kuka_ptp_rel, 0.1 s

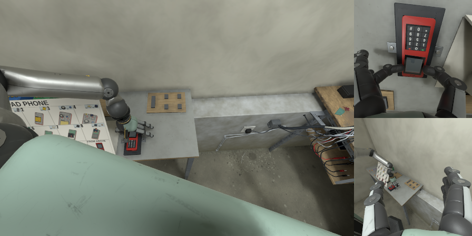R joints -21 60 61 129 -60 46 167, 400 -291 553, 42 90 -15, 91 -42 2, 126, tips 0 -75 145, 23 74 147, 0 74 147, -23 74 147. L joints 63 67 -102 114 -58 -24 64, 358 336 28, 1 -1 -100, -39 92 -1, 37, tips 0 29 129, 23 -94 136, 0 -26 130, -23 -94 136. Torso joints 843. Base. Head 19 60. Camera 116 21 753, 47 16 -87, 32 -95 0

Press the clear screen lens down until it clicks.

L: GRIP(44.1)
L: SET_index({index_x 0.0, index_y -1.4, index_z -1.2})
L: SET_ring({ring_x 0.0, ring_y -1.4, ring_z -1.2})
